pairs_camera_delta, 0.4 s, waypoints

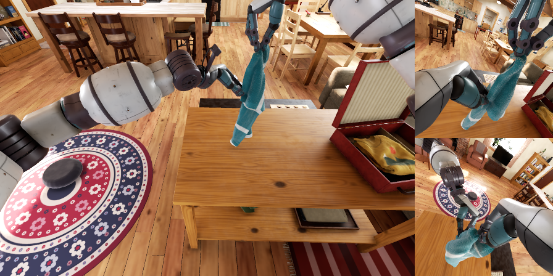R 167 -301 568, 3 71 70, -94 -22 26, 0, tips 21 48 154, 31 63 155, 7 62 154. L 120 -177 653, 79 45 42, 0 69 -73, 0, tips 20 -50 154, 30 -65 156, 7 -58 151. Base. Head 0 45. Camera 1448, 0 -71 -71

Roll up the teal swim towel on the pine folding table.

R: position x=-4 y=+18 z=-14 rotation rx=-1.4 ry=+8.9 rz=+5.6 grip=+1 thumb thumb_x=+5 thumb_y=+38 thumb_z=-18 index index_x=-4 index_y=-26 index_z=-12 middle middle_x=+0 middle_y=-11 middle_z=-6 | L: position x=-37 y=-1 z=-21 rotation rx=-2.5 ry=-5.0 rz=+8.6 thumb thumb_x=+6 thumb_y=-37 thumb_z=-17 index index_x=-2 index_y=+27 index_z=-13 middle middle_x=+0 middle_y=+5 middle_z=-3 | base forward=+0 left=+0 turn_left=+0.0
